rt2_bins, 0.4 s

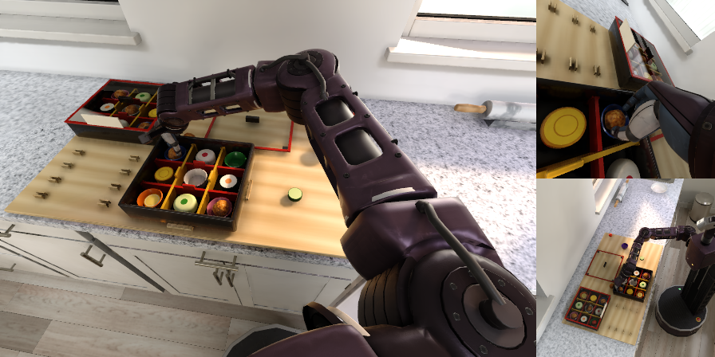R 640 -66 969, 0 0 -100, 98 18 0, 20, tips 13 16 105, 13 62 105, 6 37 61, -8 33 52, -18 33 48. Base. Camera 116 -41 1418, 53 -32 -79, -52 -85 0

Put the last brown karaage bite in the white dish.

0 128 128 154 127 127 135 190 128 128 128 128 128 128 128 128 128 128 128 130 128 127 129 128 128 128
